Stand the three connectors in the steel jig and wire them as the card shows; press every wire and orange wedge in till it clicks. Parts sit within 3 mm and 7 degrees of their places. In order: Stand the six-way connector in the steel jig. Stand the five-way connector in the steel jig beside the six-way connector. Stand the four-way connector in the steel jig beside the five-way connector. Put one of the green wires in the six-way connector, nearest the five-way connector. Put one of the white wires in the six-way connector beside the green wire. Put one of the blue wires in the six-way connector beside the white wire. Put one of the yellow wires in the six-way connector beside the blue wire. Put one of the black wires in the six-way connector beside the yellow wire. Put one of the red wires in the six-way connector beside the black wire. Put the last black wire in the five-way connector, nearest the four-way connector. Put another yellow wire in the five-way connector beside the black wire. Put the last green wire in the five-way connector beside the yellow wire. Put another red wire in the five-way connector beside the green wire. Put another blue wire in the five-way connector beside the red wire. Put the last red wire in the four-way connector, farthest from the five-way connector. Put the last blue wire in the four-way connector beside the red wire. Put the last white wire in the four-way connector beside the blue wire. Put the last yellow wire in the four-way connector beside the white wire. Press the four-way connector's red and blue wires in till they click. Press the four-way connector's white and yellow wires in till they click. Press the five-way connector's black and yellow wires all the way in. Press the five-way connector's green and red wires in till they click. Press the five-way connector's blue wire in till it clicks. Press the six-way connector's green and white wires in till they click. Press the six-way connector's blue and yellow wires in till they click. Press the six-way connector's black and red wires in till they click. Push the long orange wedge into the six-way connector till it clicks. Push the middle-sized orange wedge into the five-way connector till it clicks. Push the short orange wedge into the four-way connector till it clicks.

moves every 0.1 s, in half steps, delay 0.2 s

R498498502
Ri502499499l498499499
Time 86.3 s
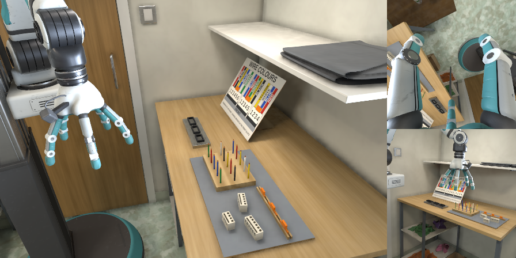C528 R436580384500600500456500590158t500410647i585472647m553573647r447573647l415472647e381467454

Ri510497495l490497495
Ri519494489l481494489
Ri518494489l482494489
Ri516495489l484495489
Ri512496490l488496490
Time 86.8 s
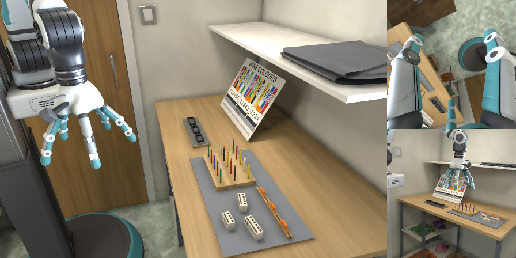C528 R436580384500600500456500590158t500410647i597468641m553573647r447573647l403468641e381467454

hold
Ri505499496l495499496
Rt500496498i501500500m499499500r501499500l499500500
Rt500503500i485505511m496494501r504494501l515505511
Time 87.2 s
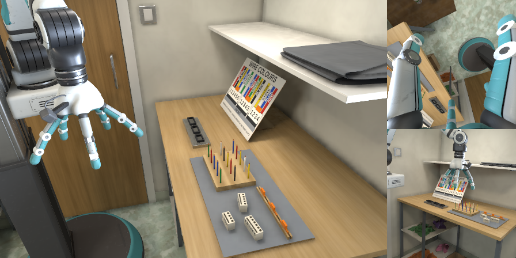C528 R436580384500600500456500590158t500410647i611464630m553573647r447573647l389464630e381467454

Rt500510503i481506514m487482506r513482506l519506514
Rt500518505i481506513m487482505r513482505l519506513
Rt500517504i480506510m487482504r513482504l520506510
Rt500513502i479507509m490487501r510487501l521507509
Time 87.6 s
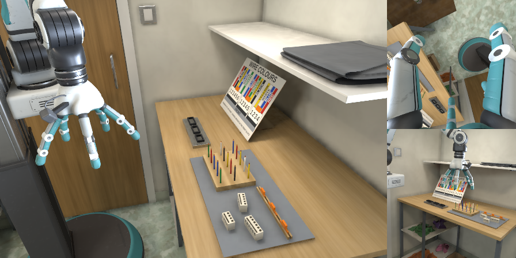C528 R436580384500600500456500590145t500415648i599468640m546563650r454563650l401468640e381467454

Rt500510501i480506507m493490500r507490500l520506507
Rt500509500i484505505m494492499r506492499l516505505
Rt500508499i488504502m495493498r505493498l512504502
Rt500507498i490503501m496494498r504494498l510503501
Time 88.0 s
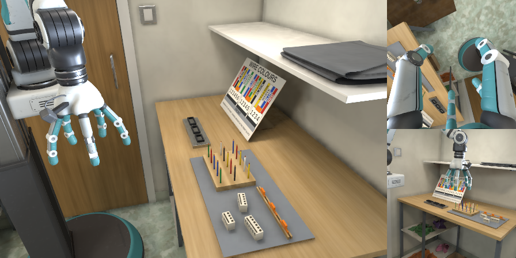C528 R436580384500600500456500590106t500432651i577475650m534547652r466547652l423475650e381467454

Rt500509497i493502500m496494497r504494497l507502500
Rt500510496i493502499m496495497r504495497l507502499
Ri493502499m496495497r504495497l507502499
Rt500504499i493502499l507502499
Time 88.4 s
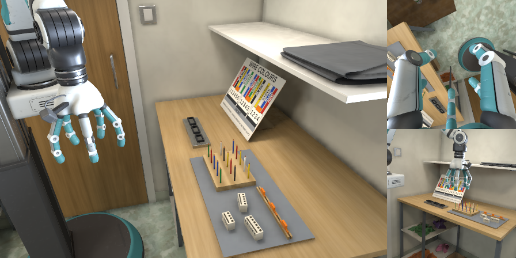C528 R436580384500600500456500590086t500443649i565479651m528539649r472539649l435479651e381467454

Ri493503499l507503499
Ri493503498l507503498
Ri494502498l506502498
Ri494502498l506502498
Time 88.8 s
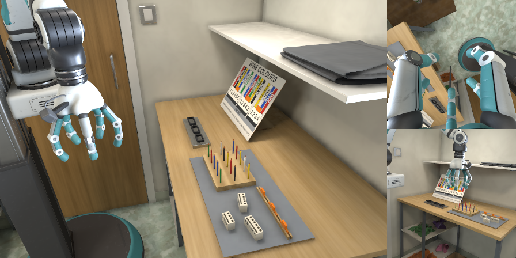C528 R436580384500600500456500590076t500449647i557482650m526535647r474535647l443482650e381467454

Ri495501498m500499500r500499500l505501498
hold
hold
B501499500
B505493500
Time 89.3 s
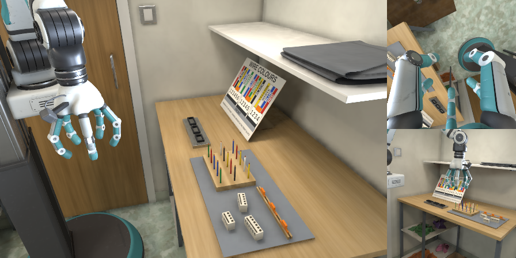C528 R436580384500600500456500590076t500449647i549484647m526535647r474535647l451484647e381467454

R500498502 B513483500
B521472500
B528463500
B533456500
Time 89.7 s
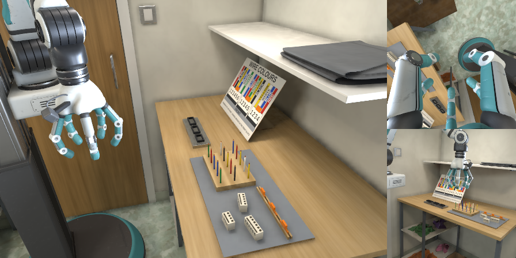C528 R439579383500600500456500590075t500449647i548484647m526535647r474535647l452484647e385467452

B537452500
B538451500
B536453500
B532458501
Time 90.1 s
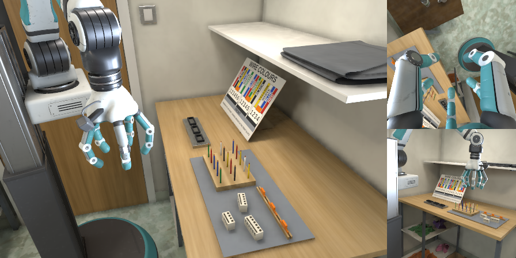C528 R460580373500600500456500590075t500449647i548484647m526535647r474535647l452484647e405467442

B527465501
B520474500
B512484500
hold
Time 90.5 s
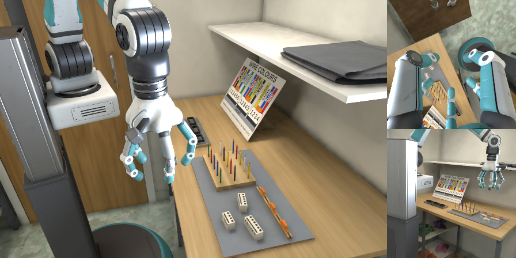C528 R481580362500600500456500590075t500449647i548484647m526535647r474535647l452484647e426467432

hold
hold
hold
hold
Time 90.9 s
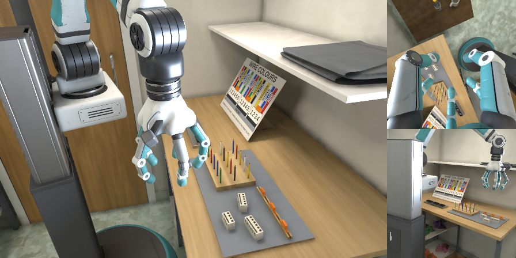C528 R485580360500600500456500590075t500449647i548484647m526535647r474535647l452484647e430467430

hold
hold
hold
R508508505
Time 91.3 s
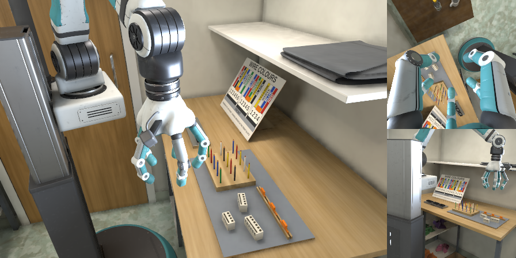C528 R485580360500600500456500590075t500449647i548484647m526535647r474535647l452484647e430467430

R521522510
R535538517500508500500
R544548523500516500500
R544548523500526500500
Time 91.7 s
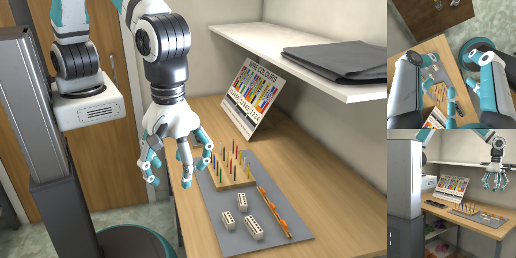C528 R488583361500600500456500590075t500449647i548484647m526535647r474535647l452484647e432468429

R538540521500534500500
R533534517500536498500
R529530516498536498500
R527528514498536500500
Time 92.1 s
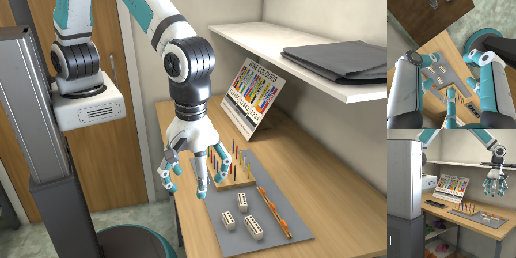C528 R497593366499600500476499597075t500449647i548484647m526535647r474535647l452484647e439472426

R525528514500538500500
R523526514500538498500
R523526512500536498500
R523524512500536500500
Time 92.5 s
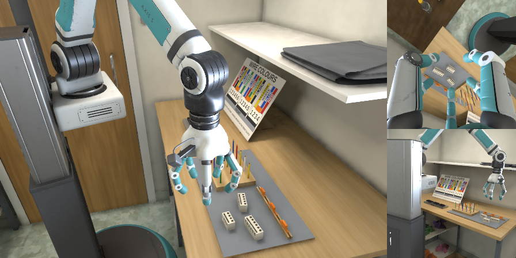C528 R504600369499600500504500600075t500449647i548484647m526535647r474535647l452484647e444475424

R523524512500538500500
R521524512500538500500
R521524512500536500500
R523522512500536498500
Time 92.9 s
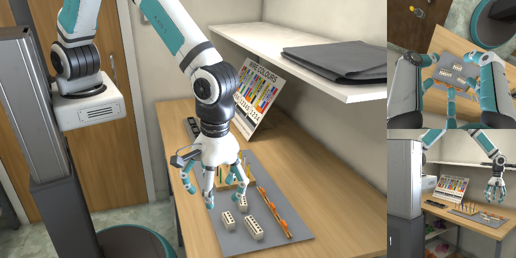C528 R509605371500600500531500595075t500449647i548484647m526535647r474535647l452484647e449478423

R521524512500536498500
R521524512500536500500
R523524514500538500500
R523524514500538500500
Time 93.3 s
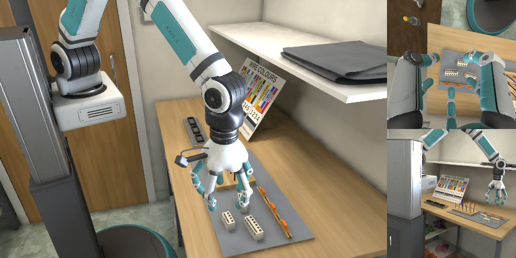C528 R514611373500600500556500583075t500449647i548484647m526535647r474535647l452484647e453481422

R523526512500536500500
R525528512498536498500
R527530514498536498500
R527532518500536500500
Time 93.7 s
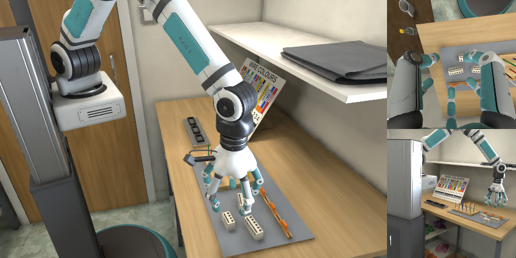C528 R519617376500600500577500564075t500449647i548484647m526535647r474535647l452484647e458486421

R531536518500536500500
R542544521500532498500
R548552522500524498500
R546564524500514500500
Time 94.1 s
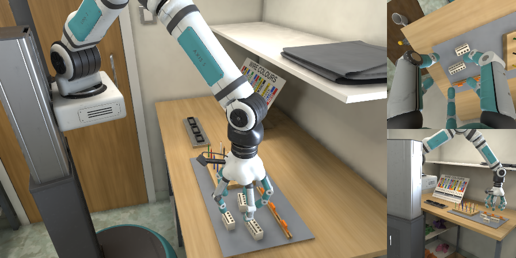C528 R527625379500600500591501541075t500449647i548484647m526535647r474535647l452484647e464491420

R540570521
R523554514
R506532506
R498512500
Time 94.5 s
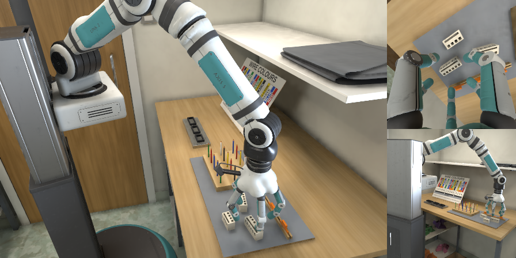C528 R536639384499600500594501533075t500449647i548484647m526535647r474535647l452484647e473503420

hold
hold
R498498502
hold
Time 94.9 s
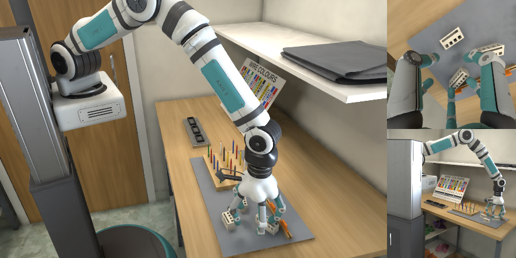C528 R537642384500600500594500533075t500449647i548484647m526535647r474535647l452484647e475506419

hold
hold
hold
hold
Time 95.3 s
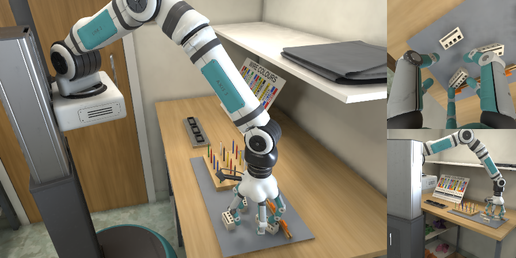C528 R537642384500600500594500533075t500449647i548484647m526535647r474535647l452484647e475506420

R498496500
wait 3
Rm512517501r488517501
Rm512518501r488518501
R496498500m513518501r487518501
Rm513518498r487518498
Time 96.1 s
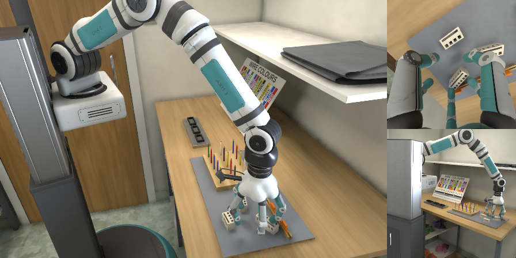C528 R537642384500600500594500533086t500449647i548484647m530541648r470541648l452484647e475506419

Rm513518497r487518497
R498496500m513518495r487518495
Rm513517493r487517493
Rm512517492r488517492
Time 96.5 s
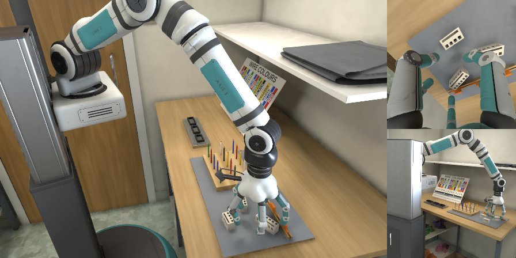C528 R536642384500600500594500533122t500449647i548484647m546563647r454563647l452484647e475506419

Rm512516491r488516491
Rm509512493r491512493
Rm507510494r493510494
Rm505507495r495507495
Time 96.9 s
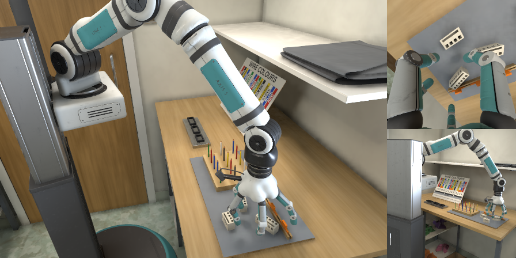C528 R537642384500600500594500533154t500449647i548484647m560583638r440583638l452484647e475506419

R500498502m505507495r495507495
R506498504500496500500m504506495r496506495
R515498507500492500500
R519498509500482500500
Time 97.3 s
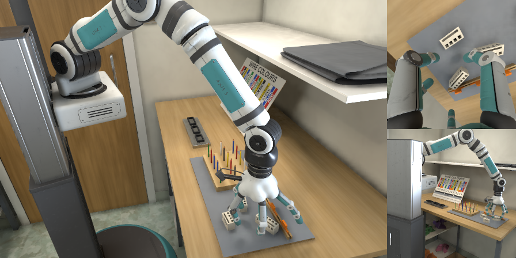C528 R537642384500600500594500534158t500449647i548484647m567592632r433592632l452484647e475506419

R521496508500474498500
R519496507500470498500
R519498507500470500500t500501500
R521498508500470500500
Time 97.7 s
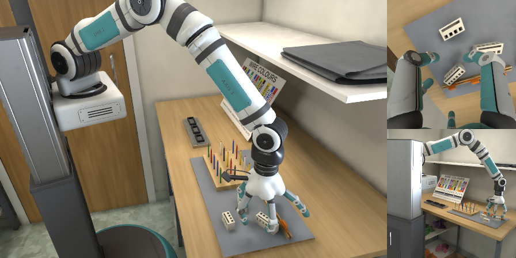C528 R542642385500600500588500547158t500449647i548484647m568594630r432594630l452484647e477508420

R523496510500474500500
R523496508500484500500t500501499
R519498507
R508496505
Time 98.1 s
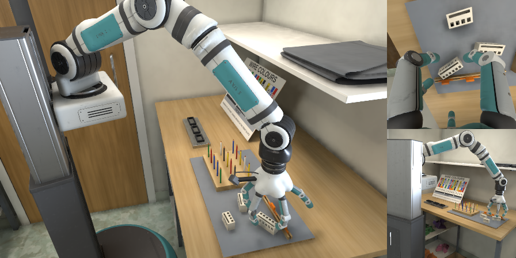C528 R547642387500600500577500564158t500449647i548484647m568594630r432594630l452484647e479510422

R500496502500500498500
hold
R498498500
hold
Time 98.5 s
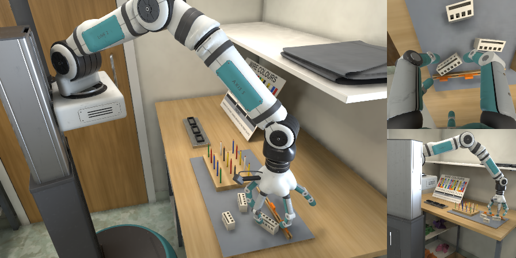C528 R548642388500600500576500565158t500450646i548484647m568594630r432594630l452484647e480512422

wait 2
R498504500t500503499
R498514502
R498524502
R498528502
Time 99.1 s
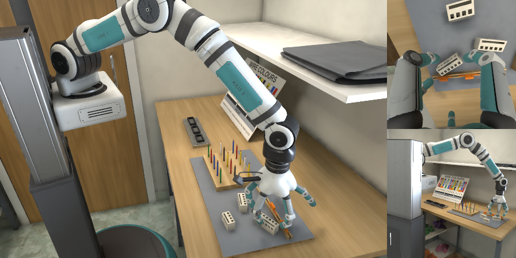C528 R549642388500600500576500565158t500452645i548484647m568594630r432594630l452484647e480512422

R496524500
R496518500
R498508500
hold
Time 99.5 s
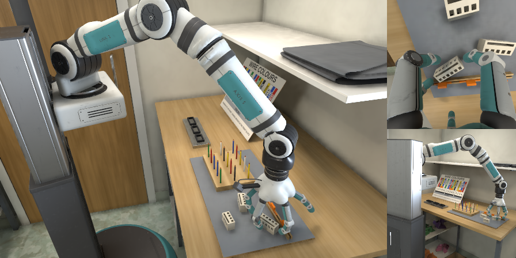C528 R549648388500600500576500565158t500453645i548484647m568594630r432594630l452484647e481516421

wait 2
Ri495502500l505502500
hold
Ri495502500l505502500
Ri495502500l505502500
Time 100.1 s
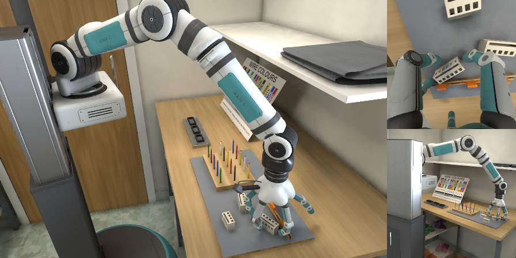C528 R549649388500600500576500565158t500453645i547485647m568594630r432594630l453485647e482517421

Ri495502500l505502500
Rt500499500i495502500l505502500
Ri495501500l505501500
Ri497501500l503501500
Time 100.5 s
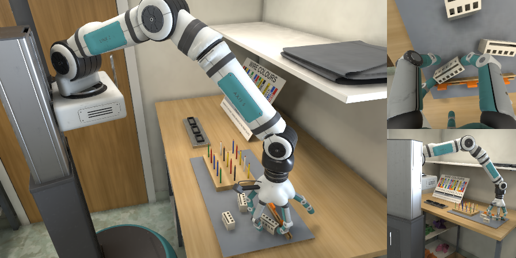C528 R549649388500600500576500565158t500453645i541487647m568594630r432594630l459487647e482517421

Ri496501500l503501500
Ri495502499l505501499
Rt500499501i493502499l507502499
Ri492502498l508502498
R498496500i492501498
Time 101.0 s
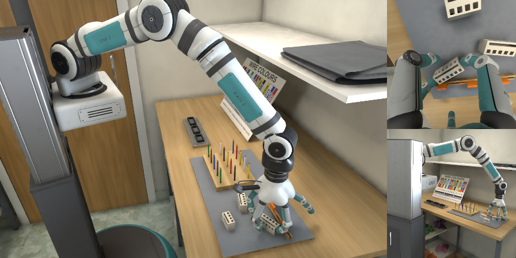C528 R549649388500600500576500565158t500452645i538488647m568594630r432594630l461488647e482517421

R496482500i492500498l508500498
R492464501
R480436498
R466416501
